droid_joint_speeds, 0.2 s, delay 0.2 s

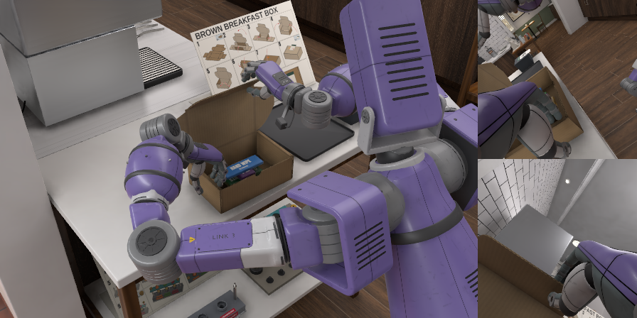R joints 132 29 -93 127 5 -94 94, 571 3 1128, 83 6 -55, 55 4 83, 15, tips 15 33 122, 17 63 123, 4 64 125, -13 63 121. L joints 103 59 -59 101 112 -82 -50, 478 194 953, 0 -1 -100, 0 100 -1, 41, tips 15 -19 124, 21 -74 126, 4 -77 127, -12 -75 121. Torso joints 352. Base. Camera -370 709 1783, 65 -46 -60, -59 -81 -2

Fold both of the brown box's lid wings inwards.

[-0.06, 1.00, 0.02, 0.07, 0.13, 1.52, -0.51, 0.33, 0.000, -0.042, 0.002, 0.012, 0.044, 0.002, 0.000, 0.045, -0.001, 0.000, 0.047, 0.001, -0.20, 0.06, 0.23, -0.22, 0.21, 0.07, -1.30, 0.33, 0.000, 0.000, 0.000, 0.000, 0.013, 0.002, 0.004, 0.025, 0.002, 0.000, 0.000, 0.000, 0.014, 0.000, 0.000, 0.00]
